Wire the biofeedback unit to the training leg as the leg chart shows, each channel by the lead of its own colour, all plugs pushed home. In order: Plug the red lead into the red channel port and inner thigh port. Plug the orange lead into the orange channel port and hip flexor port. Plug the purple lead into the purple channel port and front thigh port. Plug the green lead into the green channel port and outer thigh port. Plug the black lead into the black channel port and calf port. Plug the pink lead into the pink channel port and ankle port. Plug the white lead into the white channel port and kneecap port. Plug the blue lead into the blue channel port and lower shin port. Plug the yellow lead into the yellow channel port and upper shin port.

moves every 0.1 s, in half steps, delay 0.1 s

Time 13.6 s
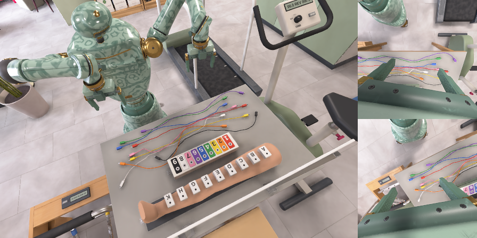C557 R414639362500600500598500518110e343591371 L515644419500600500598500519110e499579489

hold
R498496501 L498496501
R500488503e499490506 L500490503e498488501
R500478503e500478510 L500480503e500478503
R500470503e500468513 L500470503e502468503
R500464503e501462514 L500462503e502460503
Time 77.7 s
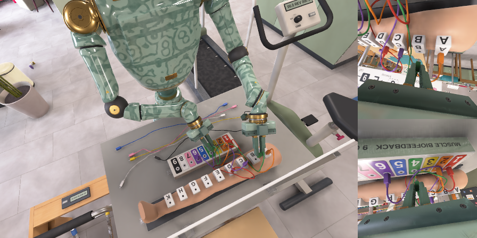C557 R522683326548565441578500563011e426629353 L566663311505564424600500507011e560632425

hold
hold
R500514503 L500514500
R500528503 L497528500
R498528501 L497528500
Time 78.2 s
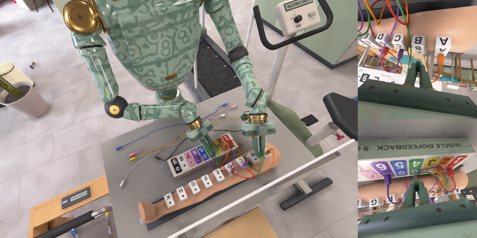C557 R522686326548565441577500563011e427630354 L566666310505564424600500507011e559632425

R498520501 L500518500
R498516501 L501516502
R500516500 L500516503
R498516501 L500516503
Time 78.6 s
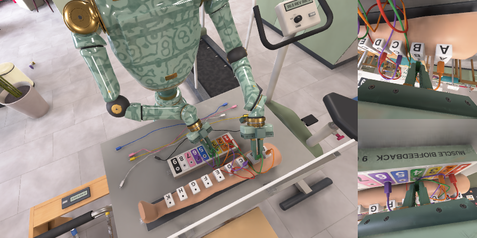C557 R522688326549563440577500563011e428630355 L565669310506563423600500507011e559633425

hold
hold
hold
R502526499e510498500 L502526499
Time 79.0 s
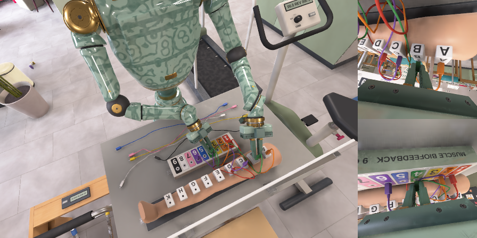C557 R522689326549563440577500563011e427630355 L565669310506563423600500507011e559633425

R502538499e515498503 L502538499
R502538499 L502540499
R503532498508500504500
L502532499508500501500
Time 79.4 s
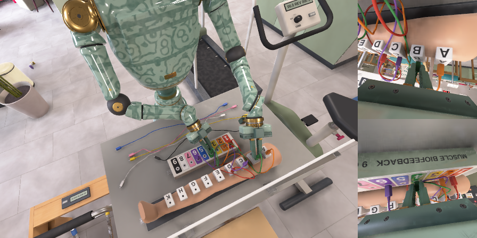C557 R522690326549562439578500563011e429630356 L565670311506562421600500507011e558633425

hold
hold
R502514499 L502516499
R501502502 L501504502
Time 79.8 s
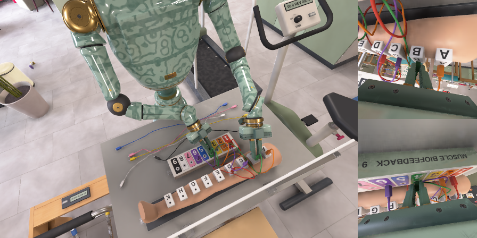C557 R522690326549563439578500563011e428630356 L565670310506562422600500508011e558633425

R501500502 L501500502
hold
hold
R501500502500500500512 L501500502500500500512
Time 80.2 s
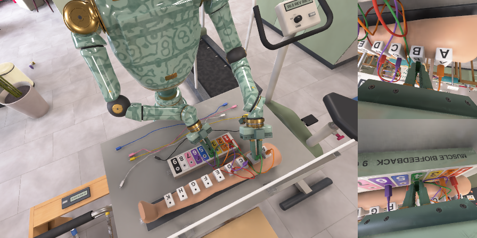C557 R522690326548565441578500563011e428630355 L565670310506564423600500507011e558633425

hold
hold
L500500500
R497498500 L498498501502500499500
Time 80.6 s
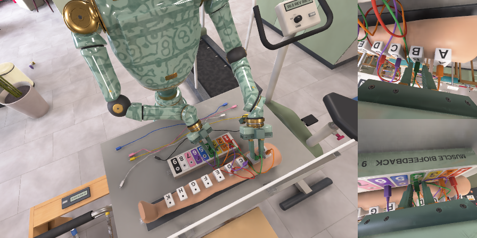C557 R522690326548565441578500563023e428630356 L566671311506564423600500507023e558633425

R497486502502498503500 L497484505504502499500
R497470505506496508500 L496468511512502499500
R496456508512494516500 L497456522522506496503
R490450510519492524500e501474466 L500452536531508494500
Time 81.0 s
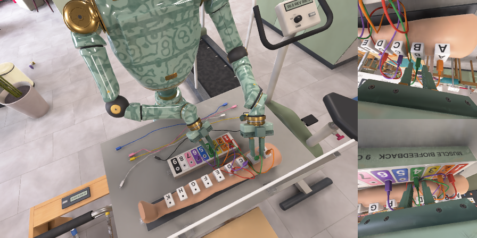C557 R522685327545570445576501565023e427628353 L565665313505570429600498505026e561631424

R477444510521492527500e496470462 L510462555536510494500
R462442510522490528500e487472464 L520480574536510494500
R442454507522490528500e474476467 L526502581536510494500
R427472501522490528500 L530520583538510493500
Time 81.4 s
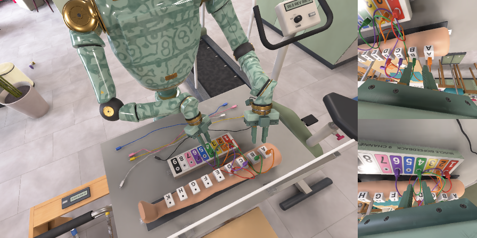C557 R514673329533585460571505570023e424623345 L569660327504586449600493497026e568628426

R420492492522490528500 L534526582539510495500
R417506489522490528500 L534528582539508495500
R417510489521490530500 L534530582538508493500
R417510489521490530500 L534530582538510493500
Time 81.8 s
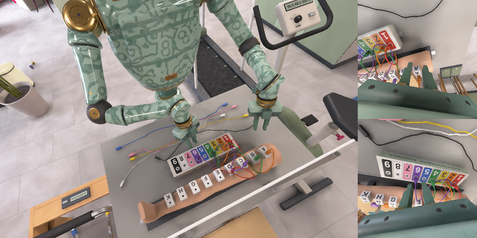C557 R495673327515596478563508577023e415618340 L577666347506597476599491487026e574625431

R415512488522492528500 L534530582539510495500
R416512487522492528500 L534528582539510495500
R416512487522490528500 L533528584538508493500
R417514489523490530500 L533530584538508493500
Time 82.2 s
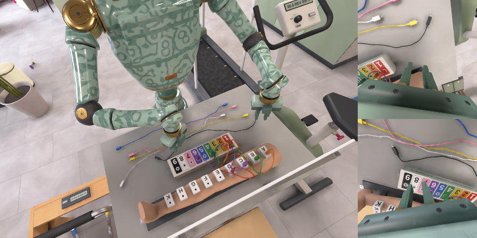C557 R479676325499600492556507582023e409614337 L583671362509600500597491479026e578622434

R420522489521492530500 L533536581539510495500e505498509
R426532490521492530500 L531542575539510495500
R438546493522490528500 L525556561538508493500
R455558495522490528500 L520566548537508492500
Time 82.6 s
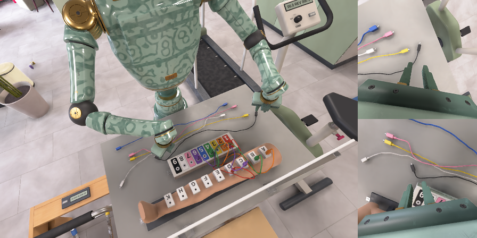C557 R463684322475596509548504587023e408613336 L590683379515594530595494470026e578622435

R475562497521490527500 L513570530536508494500
R489554499518492526500 L507564515536510494500
R497544500516492523500 L501552504529508495500
R500534500512494519500 L500540500522506496500
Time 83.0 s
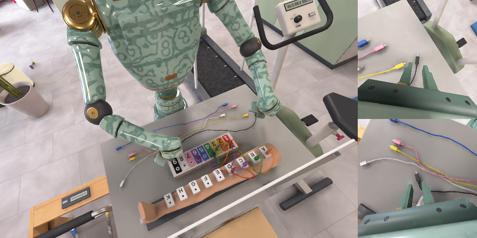C557 R460695322457588520542500591023e423616339 L591695382520584550593500463026e571624423

R498520501507496509500 L500522500512504496500
hold
L497500500
hold
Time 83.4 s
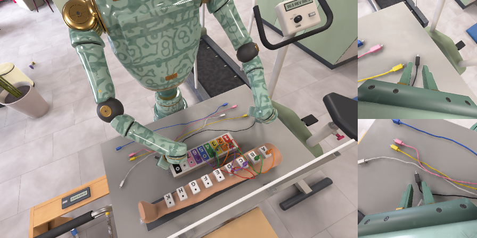C557 R460697322455587521541499591023e428617341 L591697382522582553593500462026e568624419

hold
hold
R485512510 L507512515
R472522517500502500500 L509524528
R474528515 L510528525
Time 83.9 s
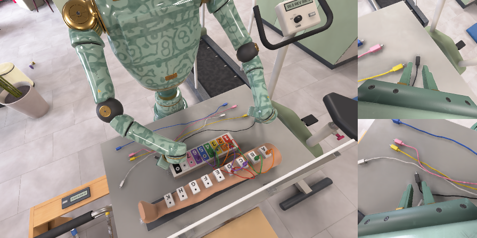C557 R458699323454586521541500591023e425618341 L592699384522582553593500462026e568625421

R486524508500502500500 L506524513
R494516502 L502516506
hold
hold
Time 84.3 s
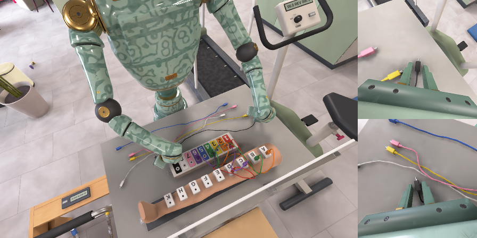C557 R455703324455586522543500591023e425620342 L593704387522582553593500462026e568625421

R500498503500500500477 L500498500500500500474
hold
R500500500
hold
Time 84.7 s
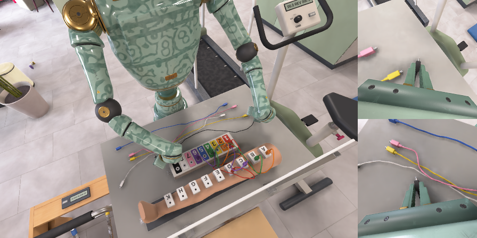C557 R455703325455586522543499590012e425620342 L593703386522582553593500462011e568625421

hold
hold
hold
R502488499496500495500 L498476497496500501500
R503476498493502491500 L494450492490498503500
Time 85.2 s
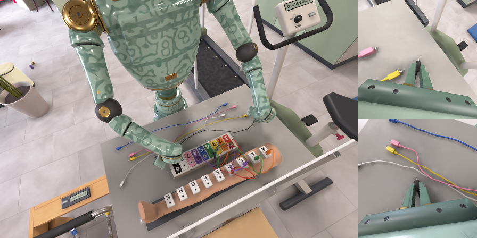C557 R456702324456587521542500591012e423620342 L593702386522583552592499462011e569625422

R503466498489504486500 L489428486484496505500
R504460499488504481500 L481414476479496506500
R506452498487504480500 L468408462477496506500
R508444494486504478500 L456410451475496507500
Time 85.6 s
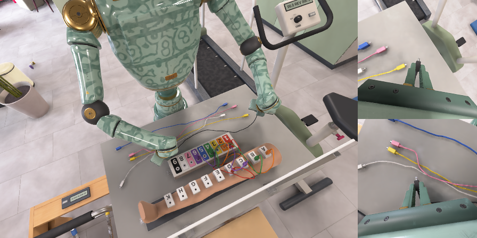C557 R457693324468594513545503589012e411617339 L588685380518590539593497464011e575623430

R509438493486504478500 L447416442475496507500
R512436493487504480500 L441422437476496509500e524468479
R512434493487506480500 L438426434476496509500e522466470
R514434492486506478500 L438426434473496508500e511474469
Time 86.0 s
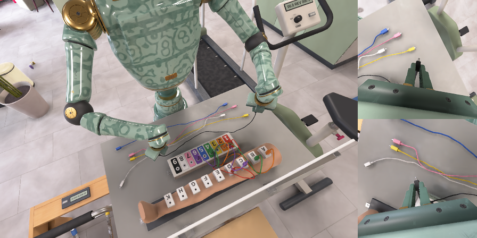C557 R460678322485599502549505587012e400611336 L575666365512597520595495468011e579618427

R515434490486504478500 L437428433473496508500e501482466
R515434490486504478500 L437428433475496507500e495484461
R514436489486504478500 L438428434475496507500e492486458
R514436489486504478500 L438428434473496508500e487488457
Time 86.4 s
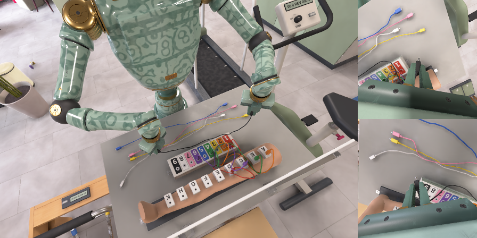C557 R463666320500600493552506585012e392607335 L564653352508600503596494472011e579614419

R516436488486504478500 L437434433473496508500e480492455
R520436487486504478500 L434440429475498507500e470496449
R526440485486504478500 L429452423475498507500e456504448
R531444481486504478500 L429464419473496508500
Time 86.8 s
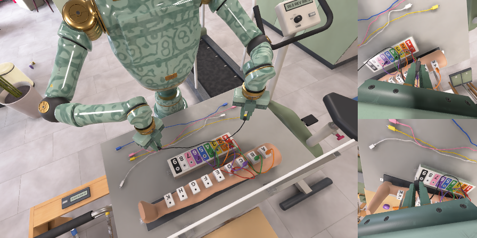C557 R467652317515597482556507583012e387603335 L549640337502599485597494475011e573613408

R537450476486504478500 L427476417472496507500
R543460474486504478500 L425484417472496507500
R548482470486504478500 L423488415472496507500
R548506470483506478500 L425490414472496507500
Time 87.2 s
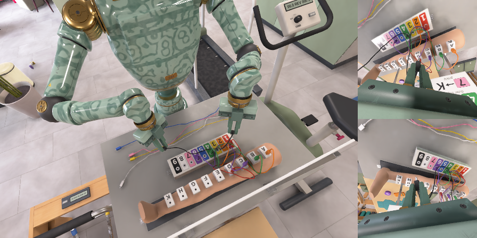C557 R476644311529591471559506580012e389603334 L534636319498594466598495479011e559615398

R536534477483506478500 L425490414474496505500
R523554487484504477500 L425488414472496507500
R509566495484504477500 L423488415472496507500
R502570499484504477500 L423492415472496507500
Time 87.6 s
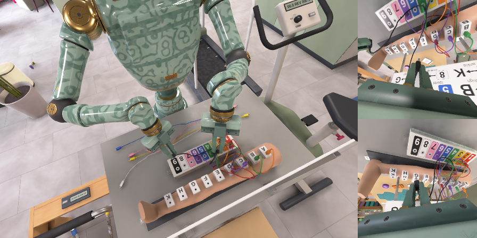C557 R482656308544580459564505577012e388612341 L515634298495585447599496484011e547613390

R498570501484504477500 L427506417472496507500
R498570501483504478500 L432526423472496507500
R498566501484506480500 L451562444472496507500
R498560501486506478500 L472592468472498507500
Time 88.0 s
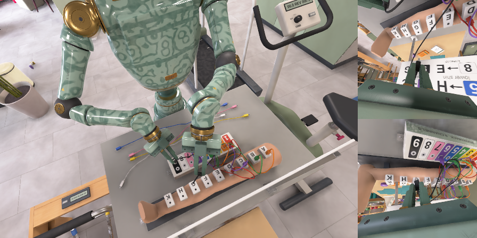C557 R482669307553568450567503575012e384621351 L503640284493575434599497487011e537612385

R500552503484504477500 L490604487472498507500
R498544504484504480500 L500598497474496505500
R497536505486504483500 L504582502478496504500
R497530502489502486500 L502562503484498505500
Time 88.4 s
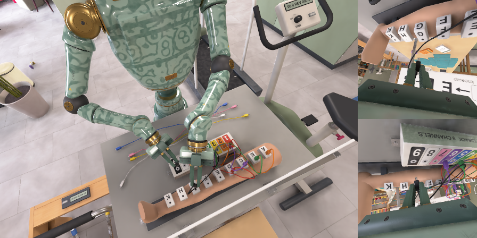C557 R482679308561553441569500572012e383629362 L502660282492560420599499489011e534620392

R498518501494502492500e503514520 L502536503490498503500
R498508501 L502514503
L500504503500500500500
hold
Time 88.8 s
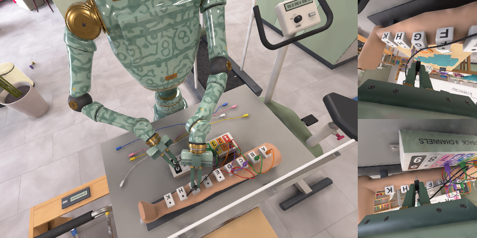C557 R482680308562550440570500572012e383630364 L502664282492557418599500490011e533622394

hold
R500522503 L503518500
R500540503 L503536500
R500536503 L501534502
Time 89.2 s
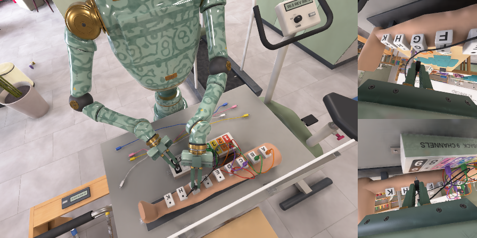C557 R482685308562550440570500572012e385632366 L502668282492557418599500490011e532622394

R500522503 L500520500
R501516502 L500516500
R500516500 L500516500
R498516501 L501514502
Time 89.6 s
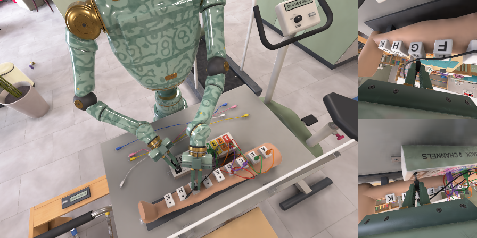C557 R482688308563549439570500572012e387634368 L502670282492556418599500490011e531622393

L501514502
hold
hold
R502510499 L502512499
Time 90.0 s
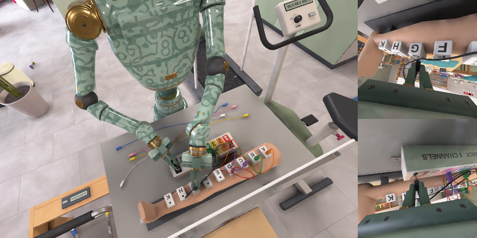C557 R482688308563549439570500572012e387634369 L502671282492556417599500490011e531622393

R504502499 L502510499
hold
R503502500
R504502499
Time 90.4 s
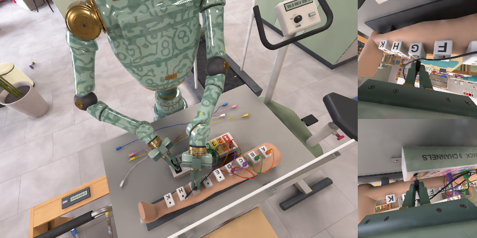C557 R482688308562550439570501572012e387634368 L502671282492556418599500490011e531622393

R504504499 L502512499
L502526499
R503506498 L502538499
R503510498 L502538499
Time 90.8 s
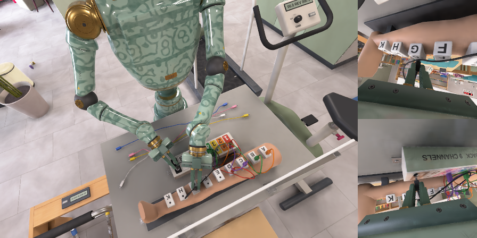C557 R482688308562550439570501572012e387634368 L502672282492554417599500490011e530622393

R504516499
hold
hold
hold
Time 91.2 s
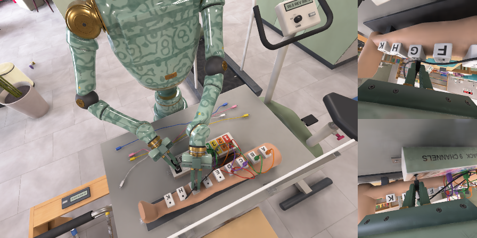C557 R482688308562549439570501572012e387634369 L502672282492554417599500490011e529622393

R503528498 L500532497
R503538498 L500534497
R503538498
hold
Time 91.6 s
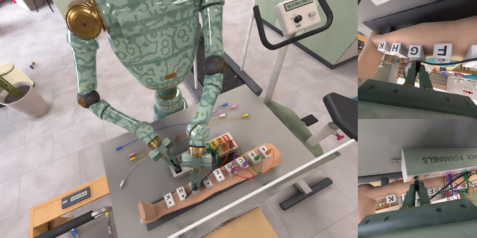C557 R482690308563547438570501572012e388636371 L502672282492554416599499490011e529622393

hold
R503520498 L500510497
R502514499 L502488499e520496500
R502512499 L502478499e519494498
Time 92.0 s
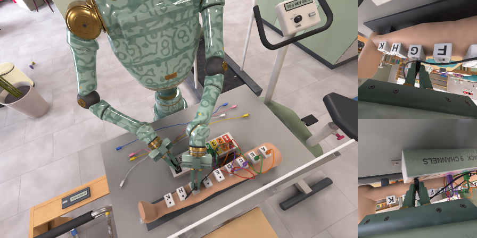C557 R482690308563549439569500572012e387635370 L502672282492558419599500490011e531622393

L501474504e515500503
L509478528
L523486545
L536500510
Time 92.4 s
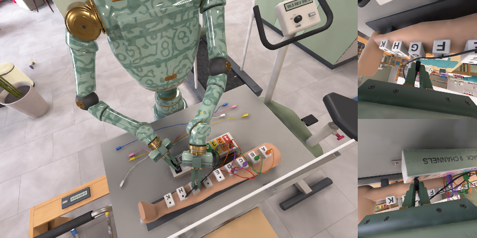C557 R482690308563549439569500572011e387635370 L504669287492557418599500490011e536625398

L530504444
L485502426
L440500453
L433500509
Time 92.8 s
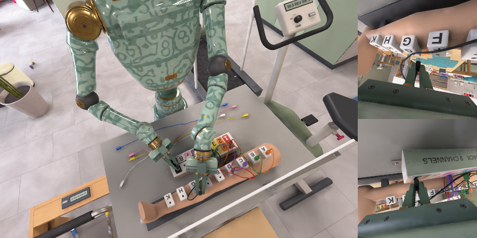C557 R482690308563549439570500572011e387635370 L502670276491557418599500489011e527616387

L452502553
L495502549
L536498510
L543500487
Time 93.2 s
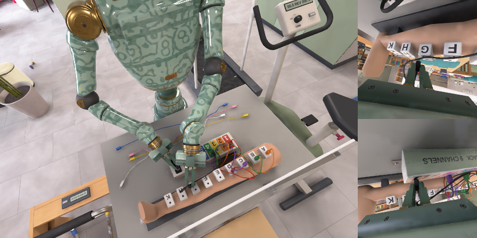C557 R482690308562549439570500572011e388635370 L501669283492557418599500490011e530623394

L524504489
R501508502 L508508497
R500502503 L502516499
R500500503 L500516500
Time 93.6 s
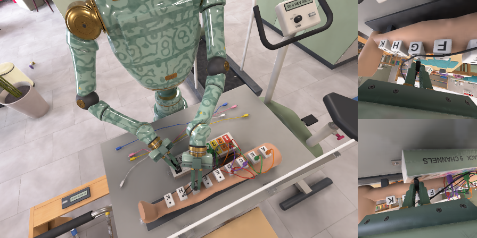C557 R482690308562549439570500572011e387635370 L502670282492557418599500490011e531622393

hold
hold
R500500503503498500512
L502508499
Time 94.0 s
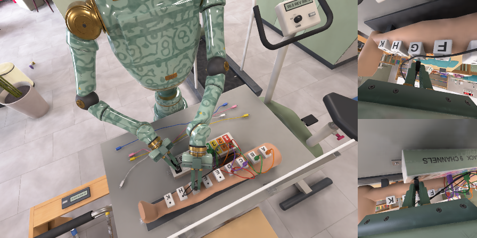C557 R482690308562550440570500572013e387634369 L502670282492556418599500490011e531622394

L503504498
R500500500500500500500
L503504500
L503506498
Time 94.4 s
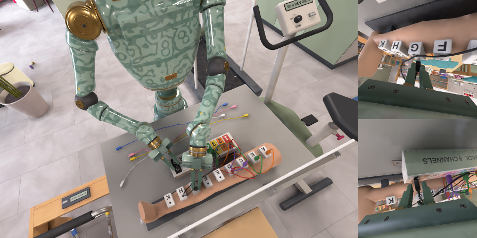C557 R482690309562550440569500572023e387634369 L502670282491557418599500489011e531622393

hold
L500508497
hold
L502514499
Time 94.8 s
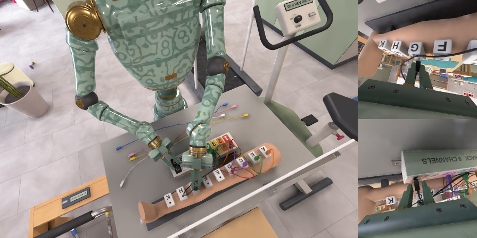C557 R482689309562550440569500572023e387634369 L502670282491557418599500490011e531622393

L502518499
hold
hold
L503518498
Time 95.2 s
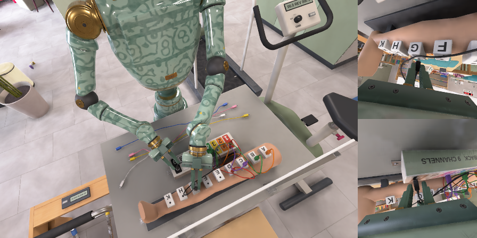C557 R482690309562550440569500572023e387634369 L502670282491556418599500490011e531622393

hold
R501502494
hold
hold
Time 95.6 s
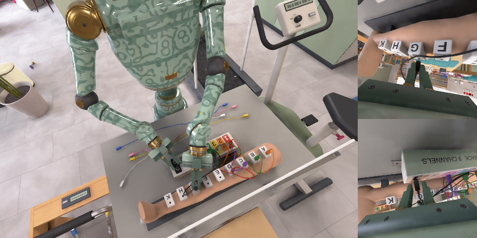C557 R482690309562550440569500572023e387634369 L502670282491556418599500490011e531622393

hold
hold
hold
L502510499
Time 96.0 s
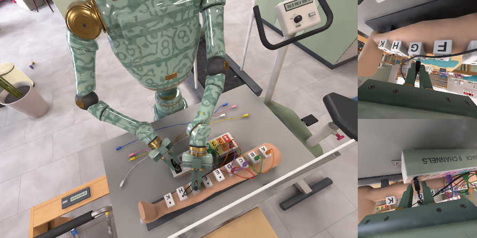C557 R482690309562550440569500572023e387634369 L502670282491556418599500490011e531622393

L500504500e505496496
L501504502e506496498
R500500500
L500504500
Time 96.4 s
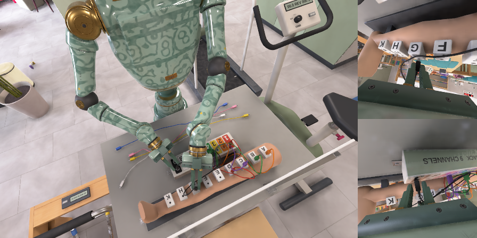C557 R482690308562550440569500572023e387634369 L502670282491557418599500490011e532622393

L500506500
hold
L498508501
L498516501
L500522500
